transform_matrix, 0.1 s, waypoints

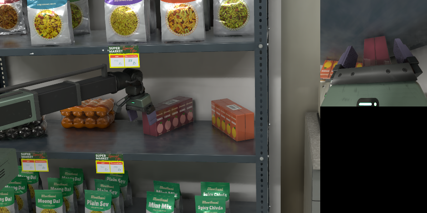R 671 -408 82, 20 -12 -97, 49 87 0, 94. Base. Camera -1288 -938 712, 94 22 -28, 21 -98 -6
matrix: -0.848 0.489 0.204 0.671 0.475 0.872 -0.116 -0.408 -0.234 -0.002 -0.972 0.082; gripper: 0.094
base: 0.000 0.000 0.000

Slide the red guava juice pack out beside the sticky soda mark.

matrix: -0.858 0.471 0.205 0.686 0.459 0.882 -0.105 -0.414 -0.230 0.004 -0.973 0.082
